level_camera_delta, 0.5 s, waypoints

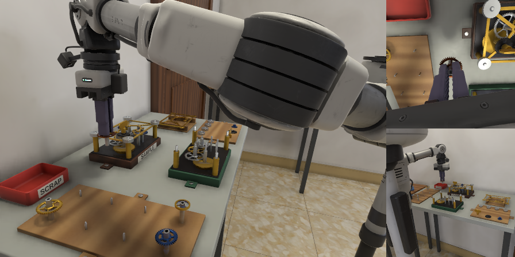R -173 174 478, 0 100 0, 11 0 99, 8. Base. Camera 294, 2 33 94, 100 -6 0

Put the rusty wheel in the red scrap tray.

R389526444499492502499 B500500500
